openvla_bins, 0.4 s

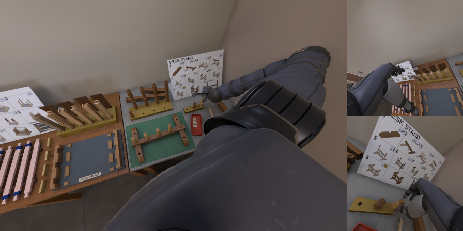R 198 -115 840, 0 41 91, 4 -91 41, 9, tips 15 30 125, 15 64 126, 7 44 74, -10 40 66, -22 39 59. L -499 -71 249, 0 48 88, 65 67 -36, 96, tips 15 12 123, 21 -106 124, 4 -106 125, -13 -107 122, -28 -104 102. Base. Head -41 62. Camera 801, 0 -48 -88

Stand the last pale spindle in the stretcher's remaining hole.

128 129 129 129 129 129 19 128 130 128 129 126 128 128 128 128 128 128 128 128 128 128 128 128 128 128 128 128 255 128 128 128 128 128 128 128 128 128 128 128 128 128 128 128 128 128 128 128 128
